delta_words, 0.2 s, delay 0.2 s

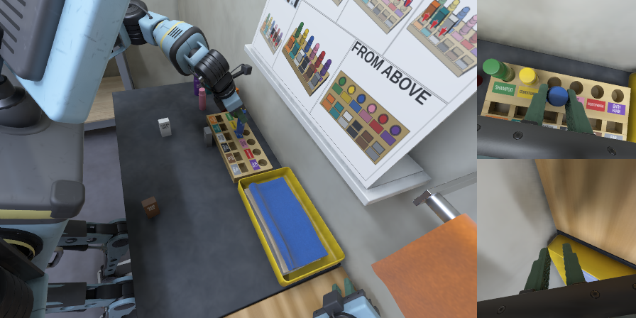R 281 574 128, 41 61 68, -66 71 -24, 20. L 57 527 626, 46 87 16, 34 -1 -94, 26. Base. Camera 1440, 7 77 64, 100 -9 0

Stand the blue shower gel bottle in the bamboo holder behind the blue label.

L right 10 down 1 away 4 tipaway 0 close 5 B500500500
